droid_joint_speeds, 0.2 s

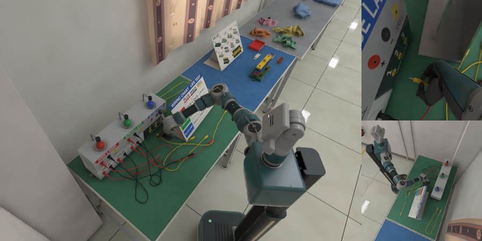R joints 66 69 -93 94 -120 65 -2, 525 -411 45, 60 16 -78, -55 -63 -55, 0, tips 18 36 106, 18 57 108, 7 45 63, -10 43 56, -22 42 51. Torso joints 748. Base. Camera 403 467 1249, 0 -65 -76, -100 -5 5

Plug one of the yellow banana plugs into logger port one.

[0.02, -0.15, -0.08, -0.49, 0.21, -0.33, -0.42, 0.99, 0.000, 0.000, 0.000, 0.000, 0.000, 0.000, 0.000, 0.000, 0.000, 0.000, 0.000, 0.000, 0.000, 0.000, 0.000, 0.000, 0.000, 0.000, 0.00]
